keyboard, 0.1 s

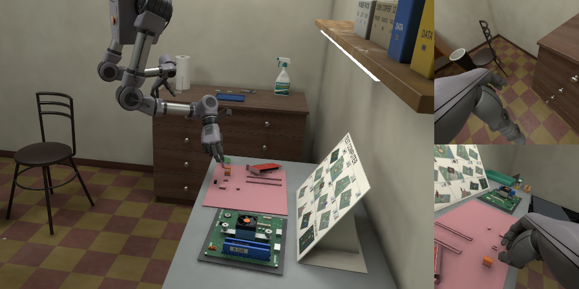R 44 622 1385, 32 95 -4, -12 0 -99, 13, tips 15 33 125, 22 61 125, 5 60 125, -11 40 66, -27 38 60. L -270 574 2094, 35 92 17, 89 -27 -37, 96, tips 15 12 123, 26 -105 124, 5 -106 125, -16 -106 122, -40 -102 103. Base. Camera 713, 2 38 93, 100 -4 0

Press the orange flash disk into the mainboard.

B 1 5 0.0
